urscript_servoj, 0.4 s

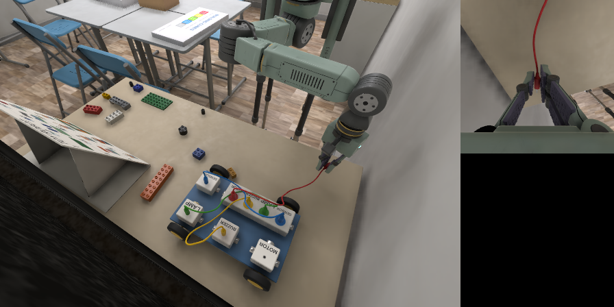R joints 22 101 -88 100 -80 89 105, 681 244 840, 3 0 -100, -45 -89 -1, 11. Torso joints 590. Camera 1122 130 1357, -56 -25 -79, -41 91 0
servoj([0.3894, 1.7709, -1.5417, 1.7533, -1.4007, 1.5562, 1.8295])
rq_move(232)
set_torso([0.590])

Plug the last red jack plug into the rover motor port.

servoj([0.3821, 1.9399, -1.4544, 1.6869, -1.3981, 1.6461, 1.7469])
rq_move(236)
